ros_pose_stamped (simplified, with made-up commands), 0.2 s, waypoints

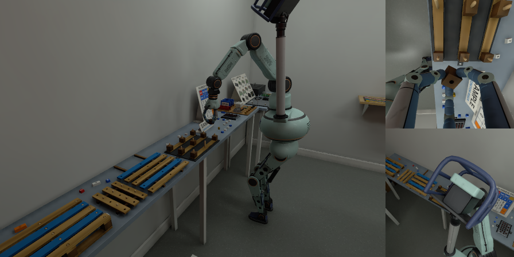R 303 404 941, 6 -2 -100, 89 -46 6, 27, tips 0 -18 145, 20 11 145, -20 10 145. Base. Camera -328 1642 1433, 49 -79 -37, -85 -53 -2
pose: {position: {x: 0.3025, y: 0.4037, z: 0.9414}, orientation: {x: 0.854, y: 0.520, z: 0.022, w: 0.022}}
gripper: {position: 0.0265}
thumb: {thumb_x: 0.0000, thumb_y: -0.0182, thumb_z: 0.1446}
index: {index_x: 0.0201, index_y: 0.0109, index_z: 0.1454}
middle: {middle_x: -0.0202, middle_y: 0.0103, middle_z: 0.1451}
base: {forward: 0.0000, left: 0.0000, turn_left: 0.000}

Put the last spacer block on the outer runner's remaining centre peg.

pose: {position: {x: 0.2933, y: 0.4472, z: 0.9368}, orientation: {x: 0.810, y: 0.585, z: 0.024, w: 0.029}}
gripper: {position: 0.0111}
thumb: {thumb_x: 0.0000, thumb_y: -0.0169, thumb_z: 0.1442}
index: {index_x: 0.0021, index_y: 0.0084, index_z: 0.1374}
middle: {middle_x: -0.0023, middle_y: 0.0080, middle_z: 0.1372}
base: {forward: 0.0000, left: -0.0001, turn_left: 0.000}
